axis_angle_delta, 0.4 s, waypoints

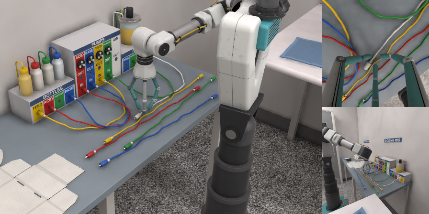R 430 -206 807, 0 0 -100, -100 0 0, 28, tips 0 -20 199, 18 11 199, -18 10 199. Base. Camera -276 1092 1795, 37 -75 -55, -89 -46 3

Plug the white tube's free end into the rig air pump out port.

position: 0.9 0.7 -1.1; rotation: 0.56 -0.76 -0.35 0.2; gripper: 2.8; index: 0.0 0.0 0.0; middle: 0.0 0.0 0.0
base: 0.0 0.0 0.0
